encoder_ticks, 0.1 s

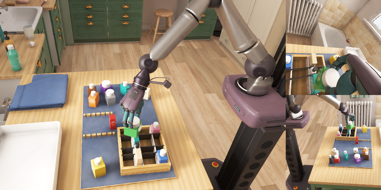R joints 31 46 37 97 14 22 -70, 587 63 183, 0 0 -100, 65 76 0, 46, tips 14 17 124, 24 77 125, 6 78 125, -10 43 56, -22 42 51. Torso joints 811. Base. Camera 707 745 872, -17 -76 -63, -98 17 6
2396,2567,2464,3156,2210,2297,1256,46,14,17,124,24,77,125,6,78,125,-10,43,56,-22,42,51,811,0,0,2048

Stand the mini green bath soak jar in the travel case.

2453,2584,2522,3165,2172,2378,1152,31,15,35,120,23,67,125,6,69,123,-11,43,56,-21,41,51,811,0,0,2048
